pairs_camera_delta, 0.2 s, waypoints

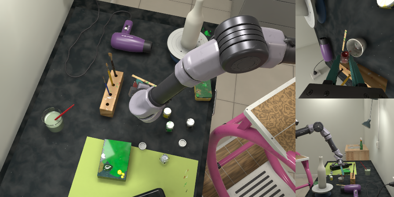R -41 -49 1288, -14 -30 94, -31 92 25, 27. Camera 1190, 6 -47 -88

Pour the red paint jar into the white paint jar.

position x=+4 y=-3 z=-2 rotation rx=+4.8 ry=-5.2 rz=+11.9 grip=-27
